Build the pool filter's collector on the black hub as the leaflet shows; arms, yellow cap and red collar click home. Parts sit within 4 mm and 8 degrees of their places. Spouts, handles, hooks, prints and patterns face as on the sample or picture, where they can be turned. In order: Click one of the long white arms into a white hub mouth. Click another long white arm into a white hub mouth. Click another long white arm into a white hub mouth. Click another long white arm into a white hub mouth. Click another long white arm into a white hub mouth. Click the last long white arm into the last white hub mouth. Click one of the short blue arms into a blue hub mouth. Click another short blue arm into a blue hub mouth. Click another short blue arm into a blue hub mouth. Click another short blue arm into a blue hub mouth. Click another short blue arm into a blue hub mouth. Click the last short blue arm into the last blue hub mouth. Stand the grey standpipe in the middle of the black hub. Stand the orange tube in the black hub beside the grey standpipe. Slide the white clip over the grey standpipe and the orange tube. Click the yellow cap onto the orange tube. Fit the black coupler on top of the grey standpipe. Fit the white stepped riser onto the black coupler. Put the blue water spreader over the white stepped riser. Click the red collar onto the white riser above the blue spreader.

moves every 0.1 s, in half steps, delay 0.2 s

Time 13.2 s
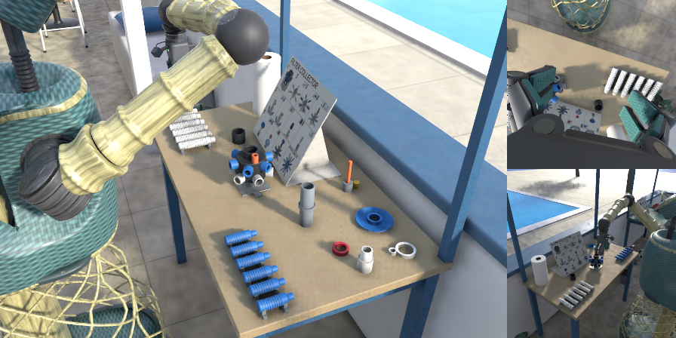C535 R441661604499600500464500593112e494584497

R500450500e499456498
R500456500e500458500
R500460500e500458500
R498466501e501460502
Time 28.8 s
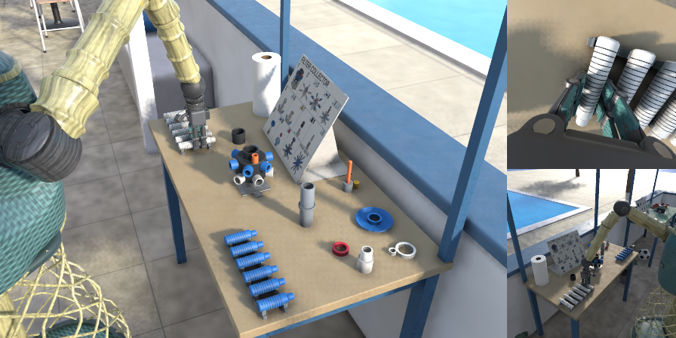C535 R445738637500600499463501593027e426575580

hold
R498490501
R500478500
R500458497500498500500
R501444489500496500500
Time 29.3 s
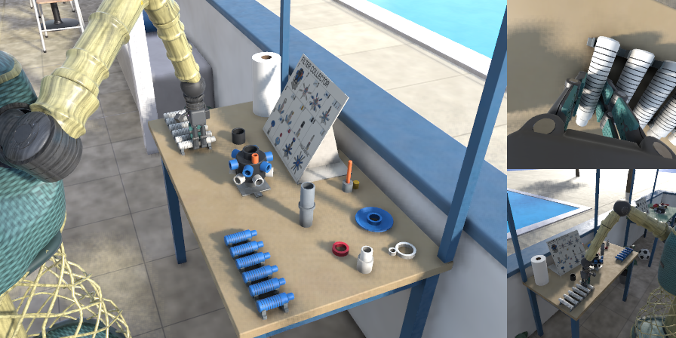C535 R445736637500600499463501593027e425574579

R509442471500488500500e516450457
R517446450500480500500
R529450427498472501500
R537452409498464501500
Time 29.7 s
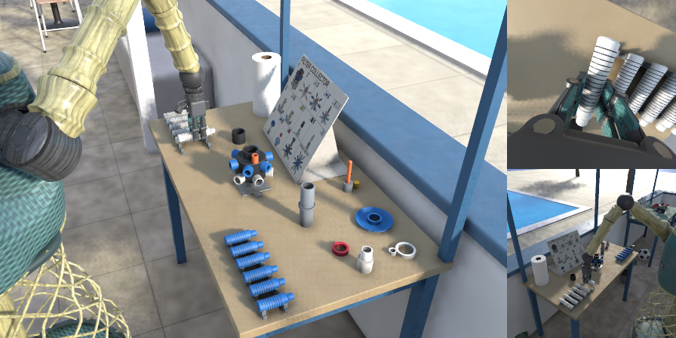C535 R447725633501600499457501590027e426566573

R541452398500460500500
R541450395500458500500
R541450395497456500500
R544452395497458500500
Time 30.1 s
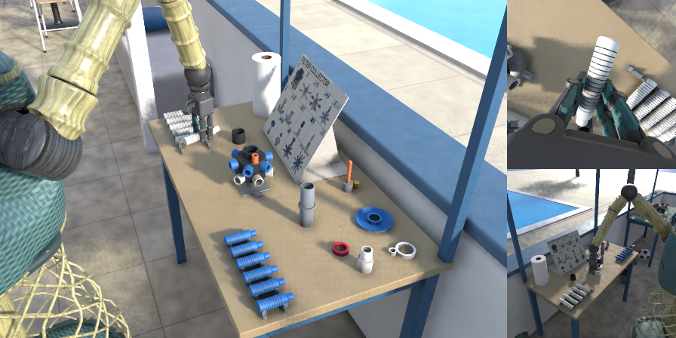C535 R455715613500600500434500575027e436554557

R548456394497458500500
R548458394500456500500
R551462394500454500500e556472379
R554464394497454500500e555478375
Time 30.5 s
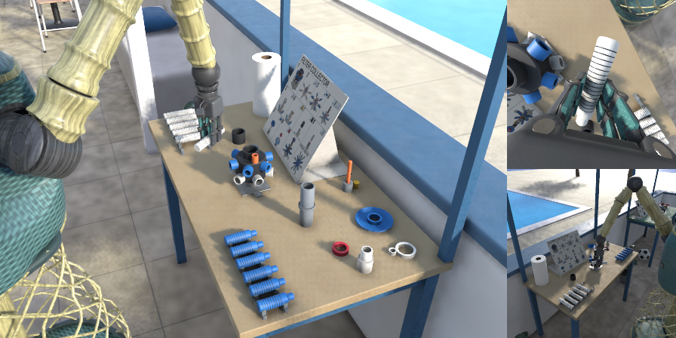C535 R465703587500600500411500546027e450541528

R558470393497454500500e552488374
R562478395499454498500e551496373
R568490398499454498500e553510379
R576504404497454497500e556524387
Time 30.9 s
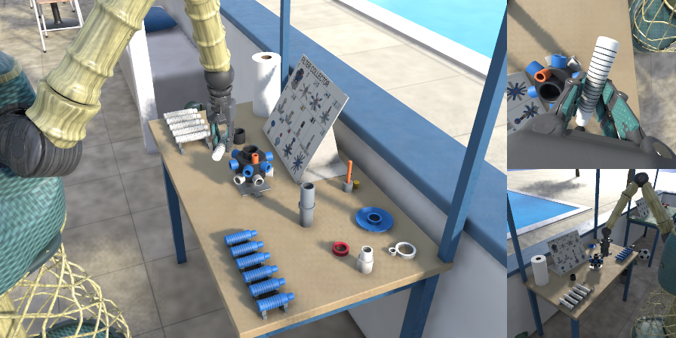C535 R477697564499600500401499513027e462538500

R580530422496460498500e559540416
R585554439497464500500e565554446
R587570456499468498500e566564469
R583578464499470498500
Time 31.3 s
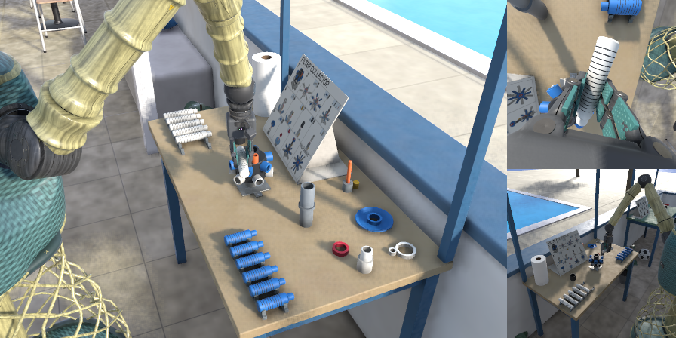C535 R494702546499600499402499482027e475546479

R567580476500476497500
R549578486500484497500
R526568499500492497500
R508556506499496498500e523536541
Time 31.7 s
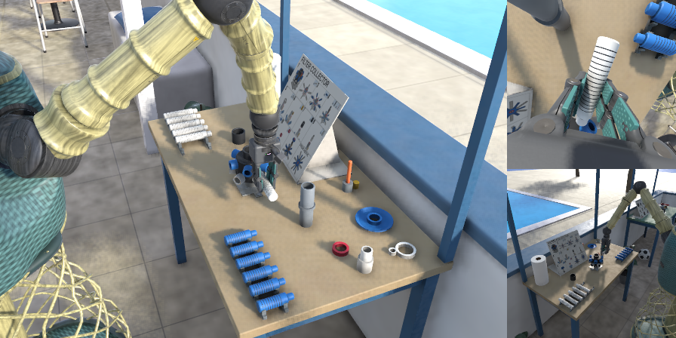C535 R508720541499600499407499464027e488561478

R501538507e513522533
R498522507e508514522
R498508504e504506510
Re500502503
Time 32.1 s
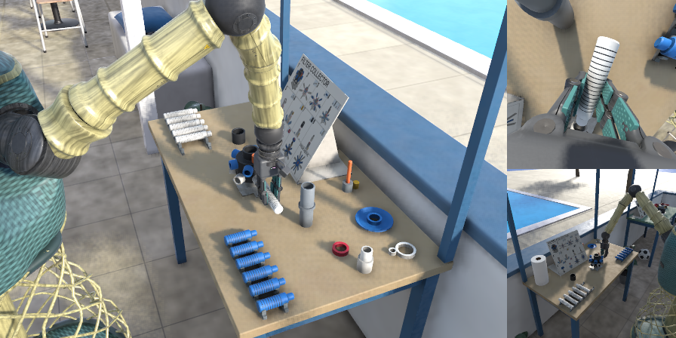C535 R509729542499600499407499463027e492567484

hold
hold
hold
R495500507
R492498512
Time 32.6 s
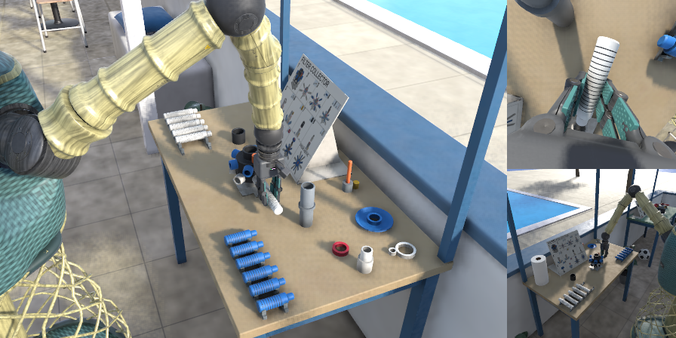C535 R509729542500600499407499463027e492567485

R490498516
R490498519
R490498519
R490498522
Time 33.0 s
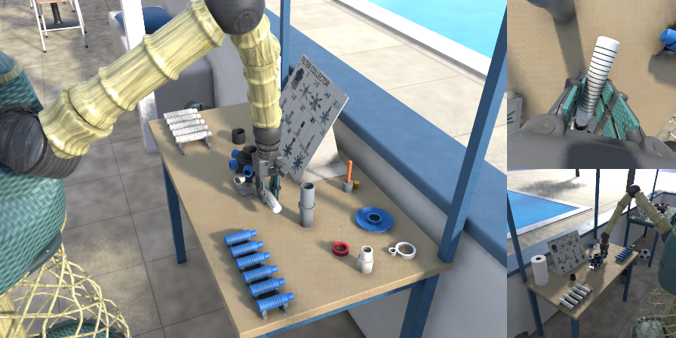C535 R508729545500600498407499463027e491567488

R490500522499500498500
R490500519
R492500515
R492502518
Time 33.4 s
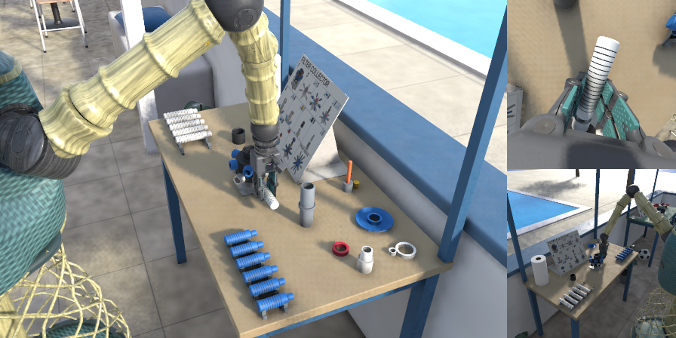C535 R506729549500600498407499463027e490566492

hold
R490502516
hold
hold
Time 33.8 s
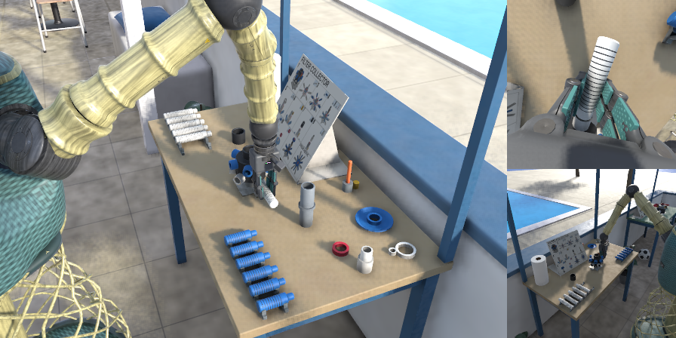C535 R506729549500600498407499463027e490566493

R494502508
R497502500
R499502498
hold
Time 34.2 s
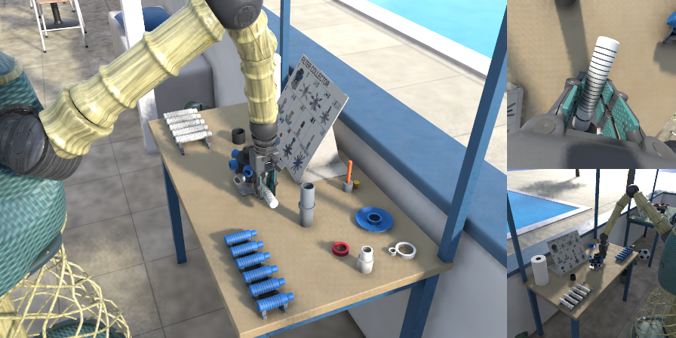C535 R506729549500600498407499463027e489565493

hold
R499502498
hold
hold
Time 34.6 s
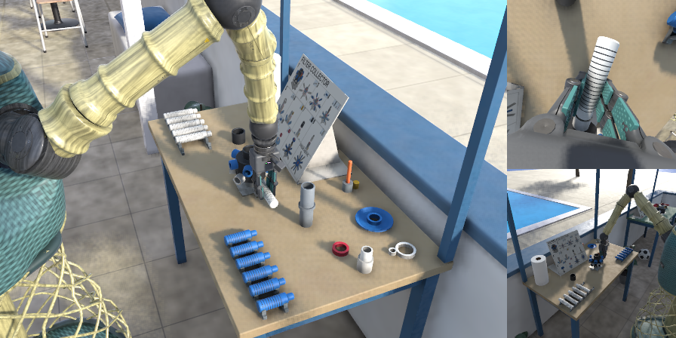C535 R506729549500600498407499463027e490566492

R499500498500500500510
R497498500e502502493
R498496501
R498494501
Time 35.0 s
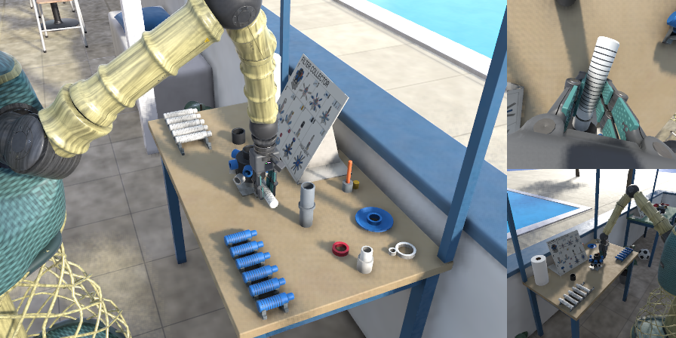C535 R506729549500600498407499463035e490566492

R498488501
R498476501
R498454501
R498432501
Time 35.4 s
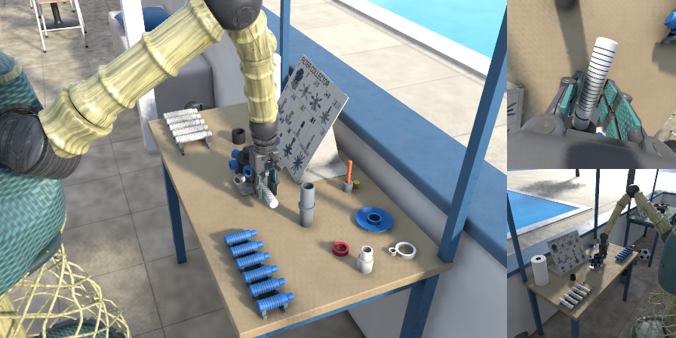C535 R506727549500600498407499463037e489565490

R495410504
R491398511500504500500e468452445
R480406531500514500500e465454475
R464428553498524501500e462458520
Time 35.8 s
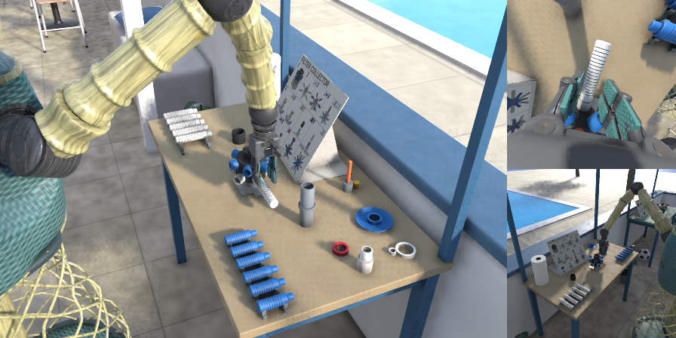C535 R506711550500600499407500464037e483555479

R448462580498536501500e458464574
R437490598500544500500e456474608
R431506603500546500500e455482625
R429512602500548500500e451490626
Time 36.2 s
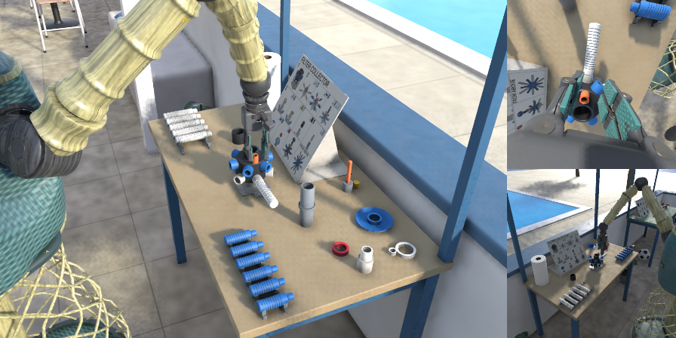C535 R497698563500600499401500484037e474547493

R428516603501548502500e446496624
R429518604501548502500e442502619
R429516607503548500500e440506614
R431516603503546500500
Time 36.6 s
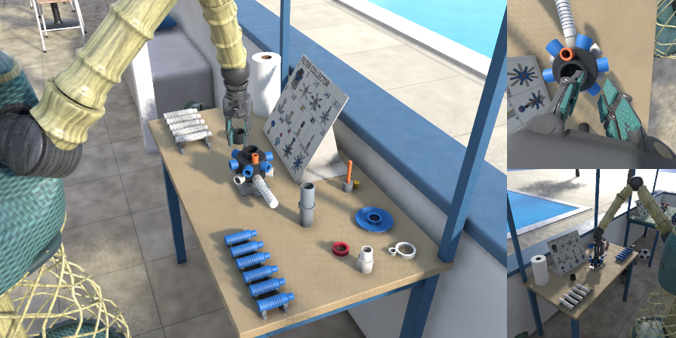C535 R482701586500600498402500520037e462546520

R429516602501548502500
R429516604500548500500
R431516603502546499500
R429516604503546500500
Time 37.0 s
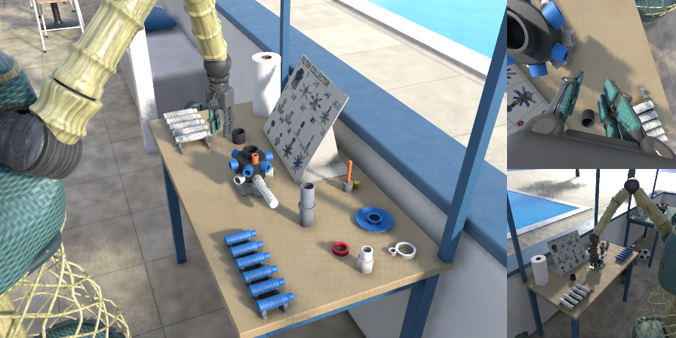C535 R468704608500600498416501554037e447549544

R432514602501548502500
R434514600500546500500e430534575
R439516591500542500500
R447518579503536500500
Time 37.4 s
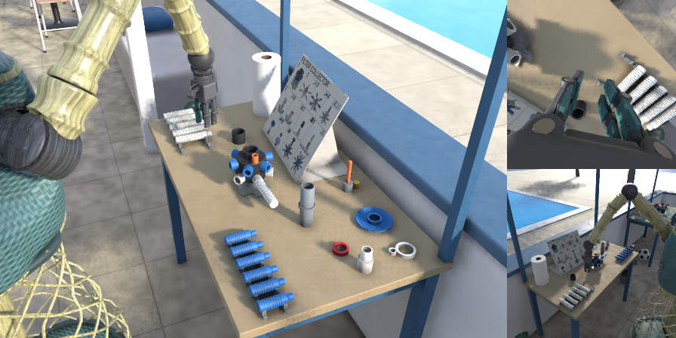C535 R453708631500600498440502580037e430556562

R461524558503526500500
R475532538502518499500
R489530518
R497522505501502502500
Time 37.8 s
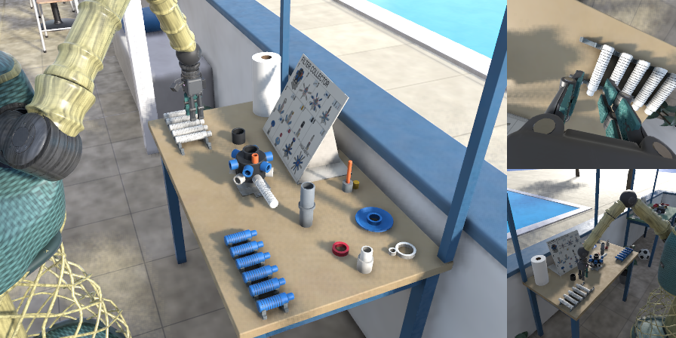C535 R442713647500600498461502592037e420563573

hold
R502502499
hold
hold
